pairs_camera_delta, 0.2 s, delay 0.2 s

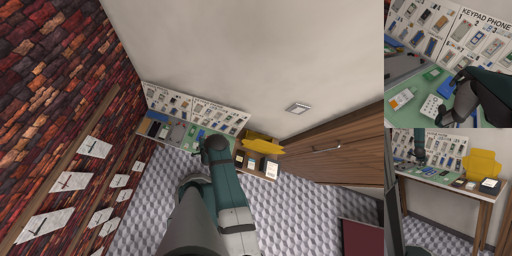R 50 127 1053, -30 15 94, 25 -94 23, 34, tips 16 13 110, 16 80 111, 7 43 74. Base. Head 85 69. Camera 1077, 0 -36 -93

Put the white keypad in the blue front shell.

position x=-21 y=+13 z=+14 rotation rx=+0.0 ry=-1.0 rz=-2.4 grip=+1 thumb thumb_x=+0 thumb_y=+0 thumb_z=+0 index index_x=+0 index_y=+0 index_z=+0 middle middle_x=+0 middle_y=+0 middle_z=+0 | head pan=-0.1 tilt=+0.0
